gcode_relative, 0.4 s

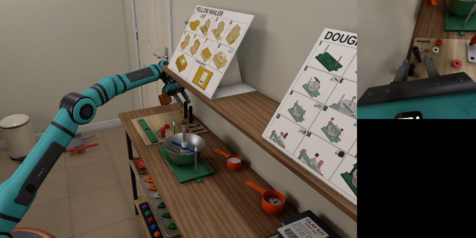R 960 443 113, 34 -69 -64, -90 -44 0, 40. Base. Camera 557 -900 722, 23 86 -45, 96 -27 -2

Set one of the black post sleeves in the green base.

G91 G1 X12.9 Y-25.9 Z-5.3
